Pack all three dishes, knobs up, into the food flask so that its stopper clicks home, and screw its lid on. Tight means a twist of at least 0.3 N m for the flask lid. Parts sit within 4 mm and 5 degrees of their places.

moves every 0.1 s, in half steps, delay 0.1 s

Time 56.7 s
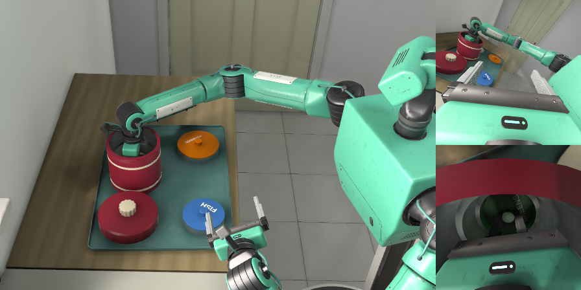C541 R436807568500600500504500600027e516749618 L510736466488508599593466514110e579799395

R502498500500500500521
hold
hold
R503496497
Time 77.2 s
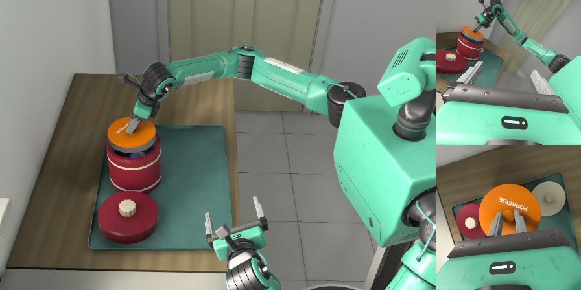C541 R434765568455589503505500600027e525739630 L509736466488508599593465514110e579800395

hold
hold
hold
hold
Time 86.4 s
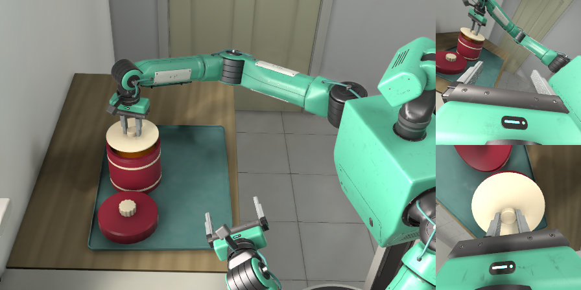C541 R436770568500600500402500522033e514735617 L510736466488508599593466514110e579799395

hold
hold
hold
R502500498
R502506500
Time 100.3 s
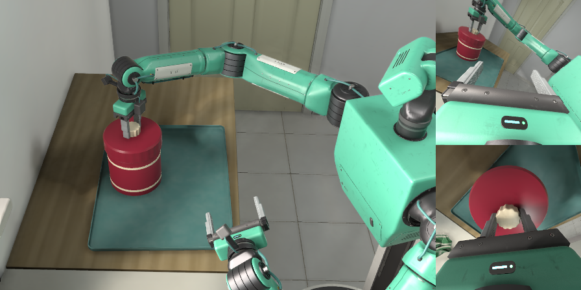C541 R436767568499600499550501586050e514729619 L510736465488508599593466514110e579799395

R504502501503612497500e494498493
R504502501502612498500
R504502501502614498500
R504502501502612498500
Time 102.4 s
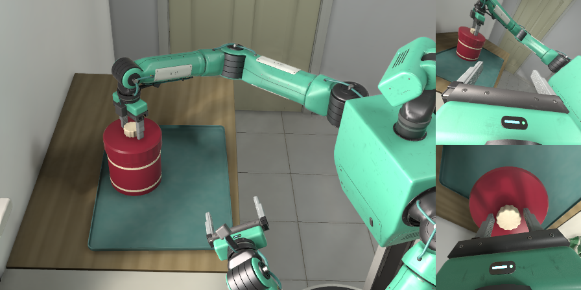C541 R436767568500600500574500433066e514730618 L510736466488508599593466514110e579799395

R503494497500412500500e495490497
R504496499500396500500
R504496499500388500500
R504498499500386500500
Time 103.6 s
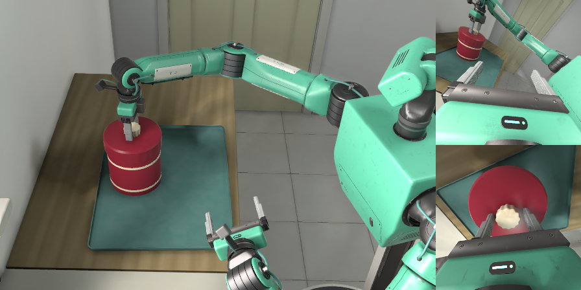C541 R436767568500600500499500600066e514729618 L510736466488508599593466514110e579799395

R504496499500388500500
R504496499498386500500
R504498499498388500500
R502498498500386500500
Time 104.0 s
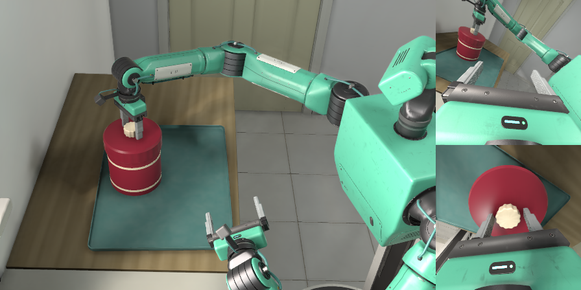C541 R436767568500600500426500568066e514728619 L510736466488508599593466514110e579799395

R502498498500386500500
R503498497500386500500
R504496499500386500500
R504496499500388500500
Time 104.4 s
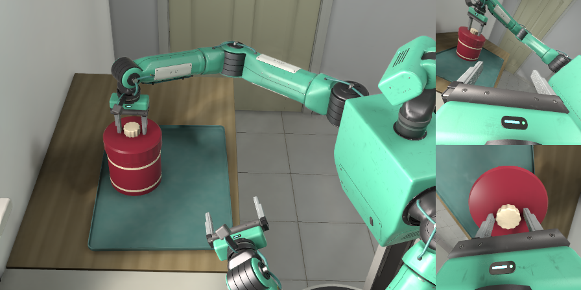C541 R436767568500600500400500491066e514728619 L510736465488508599593466514110e579799395

R504496499500388500500e497492495 Le498502500
R504498499500388500500
R502496500500388500500
R502498498500386500500
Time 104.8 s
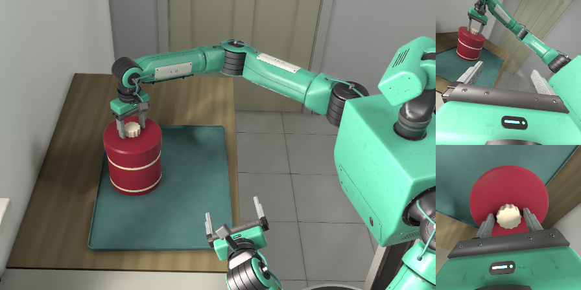C541 R436767568500600500438500422066e514727619 L510736466488508599593466514110e579799395

R502498498500388500500
R503498497500390500500
R504498499500404500500
R504498499500422500500
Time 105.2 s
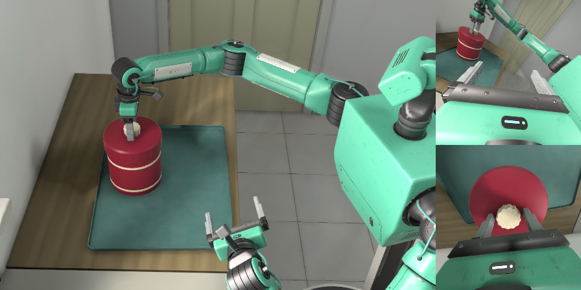C541 R436767568500600500513500401066e514728619 L510736466488508599593466514110e579799395

R504498499500454500500
hold
hold
R502498500500500500460
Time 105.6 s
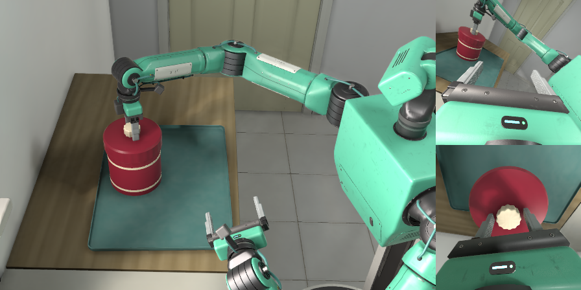C541 R436767568500600500540500408066e514728619 L510736466488508599593466514110e579799395

R502498500500500500460
R503498497500500500460
R502498500500502500460
R502496500500500500490
R502496500500500500490
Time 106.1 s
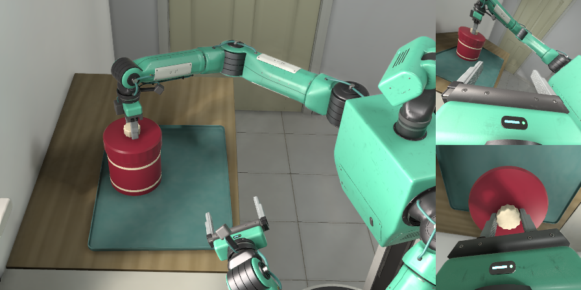C541 R436767568500600500541500409051e514728619 L510736465488508599593466514110e579799395

R502496500500500500490
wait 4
R502498500500530500500
R502500500500560502500
R502502500500584502500
R502504500502600500500e497498495 Le498502500
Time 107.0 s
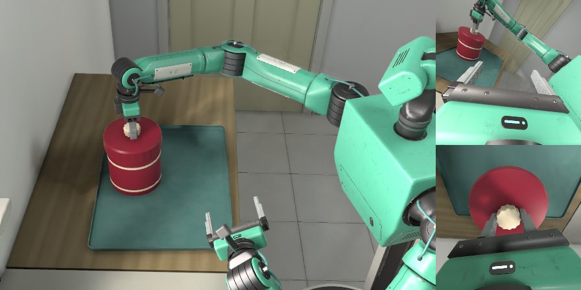C541 R436767568500600500521500402051e514728619 L510736465488508599593466514110e579799395

R502506500502606500500
R502506500502608500500
R502508500502608500500
R502510500502608500500
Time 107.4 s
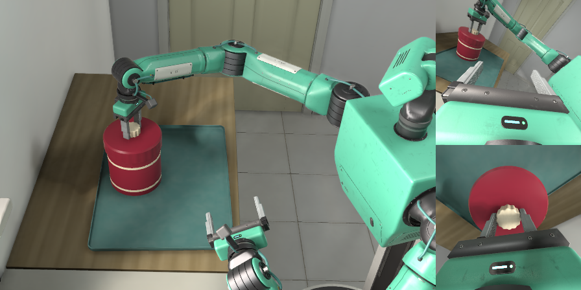C541 R436767568500600499448499414051e514728619 L510736465488508599593466514110e579799395

R502510502502608500500
R504512501502608500500
R504514501502608500500
R504516501502608500500
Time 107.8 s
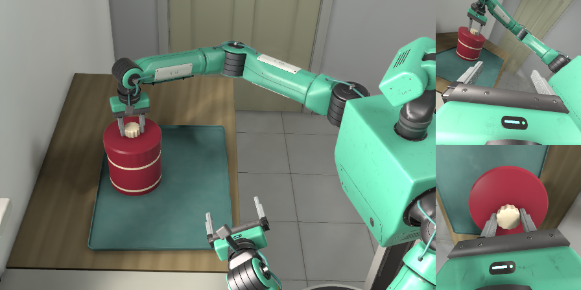C541 R436767568499600500403499476051e514729619 L510736465488508599593466514110e579799395

R504516499502610500500e497504497
R504518499500610498500e497502497
R504518499500608500500
R504518501500606498500
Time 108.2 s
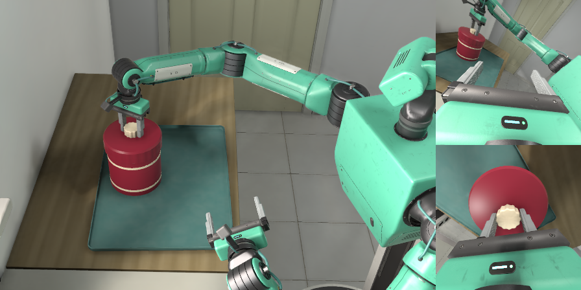C541 R436768568499600500415499552051e514728618 L510736465488508599593466514110e579799395

R504518501502606498500
R504518501500608498500
R504518499500608498500
R504518499500610498500
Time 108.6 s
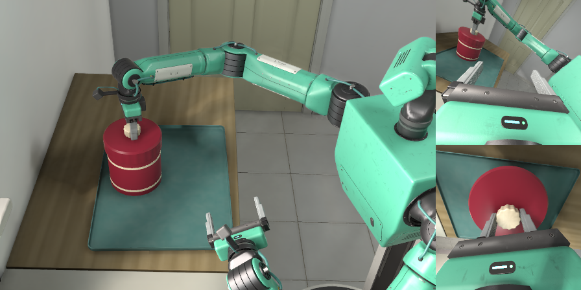C541 R436768568499600500475500597051e514729618 L510736465488508599593466514110e579799395

R504518499500608498500
R504518499500608500500
R504518499500608500500e498502498
R504518499500608500500
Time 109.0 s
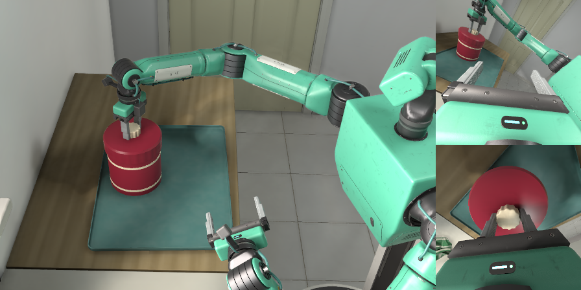C541 R436768568499600500552500586051e514730618 L510736465488508599593466514110e579799395

R504518499500608500500
R504518499500606500500
R504518499500594500500
R504518499500576500500
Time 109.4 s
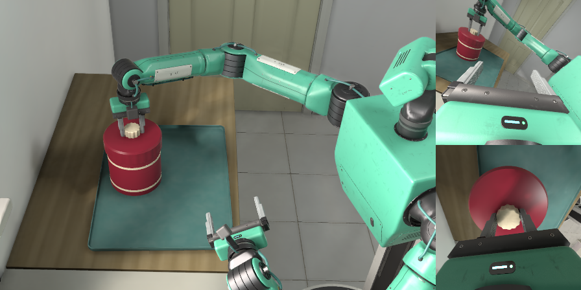C541 R436768568500600500597500525051e514730618 L510736465488508599593466514110e579799395

R504516499500546500500
R502516502
hold
hold
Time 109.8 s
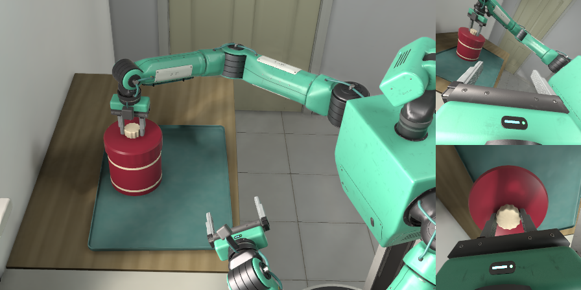C541 R436768567500600500600500493051e514730618 L510736465488508599593466514110e579799395

R500508502500504500500
R500502502500502500533
R500502502500500500500
hold
R504500499
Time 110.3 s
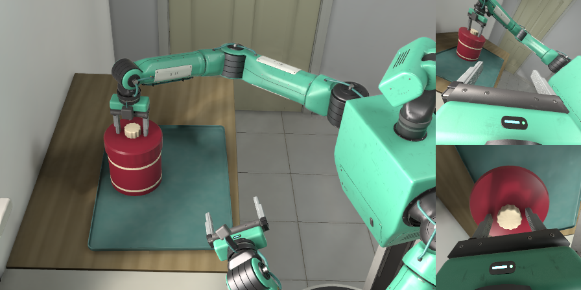C541 R436768568500600500600500493083e514730618 L509736465488508599593466514110e579799395

R506496499
R506480499503492503500
R506460499504482509500
R516436497503472516500
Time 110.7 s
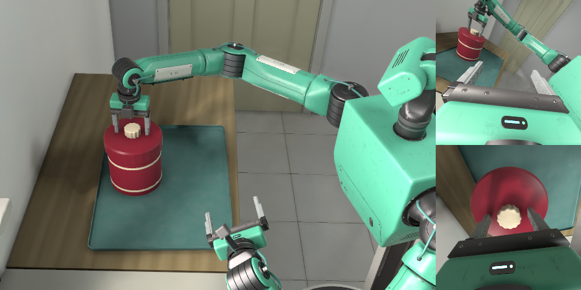C541 R436766568498600501600502497084e514730619 L509736466488508599593466514110e579799395

R532420495504468518500
R552424495504466518500
R566444494504466518500
R565466496503470514500
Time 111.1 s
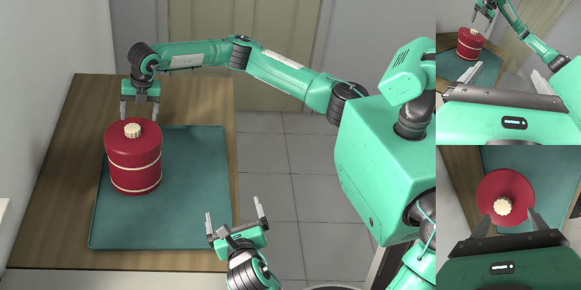C541 R443752567485599502597514520084e519726624 L510736465488508599593466514110e579799395

R550480495504476511500
R528490496503486505500
R511496496500494502500
hold
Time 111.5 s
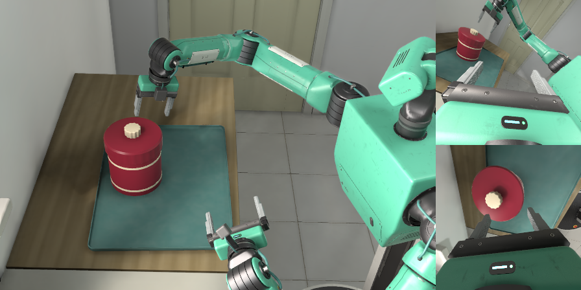C541 R452748567478598502592520534084e525725631 L510736466488508599593466514110e579799395

hold
hold
hold
hold
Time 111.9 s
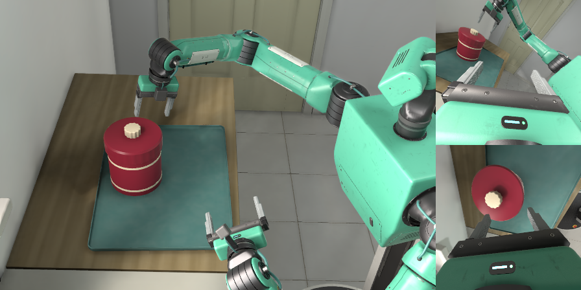C541 R452748567478598501592520534084e525725631 L510736466488508599593466514110e579799395

hold
hold
hold
hold
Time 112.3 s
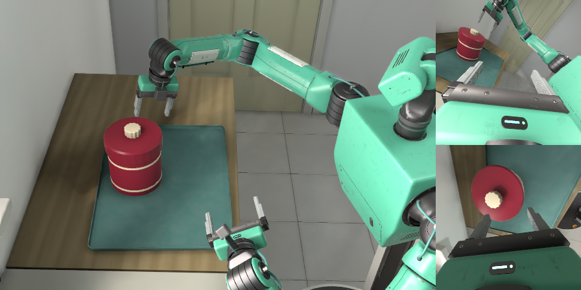C541 R452748567478598501592520534084e525725631 L510736466488508599593466514110e579799395

done
